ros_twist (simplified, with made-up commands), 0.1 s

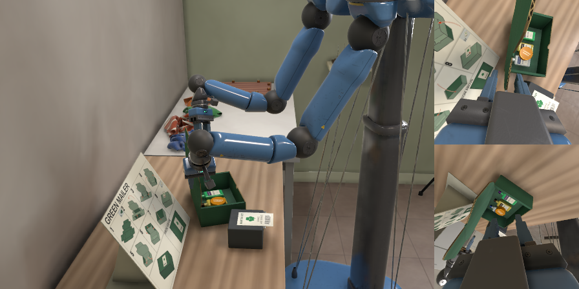R 540 -145 207, -1 48 -88, -70 -63 -34, 38. L 592 172 193, 2 -53 -85, -100 -6 1, 38. Base. Camera 680 1444 871, -11 -91 -39, -99 14 -4

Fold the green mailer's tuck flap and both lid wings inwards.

right_twist: {linear: {x: 0.085, y: 0.018, z: 0.075}, angular: {x: 0.60, y: 0.46, z: -0.54}}
right_gripper: {position: 0.038}
left_twist: {linear: {x: 0.000, y: 0.000, z: 0.000}, angular: {x: 0.00, y: 0.00, z: 0.00}}
left_gripper: {position: 0.038}
cmd_vel: {linear: {x: 0.000, y: 0.000}, angular: {z: 0.00}}
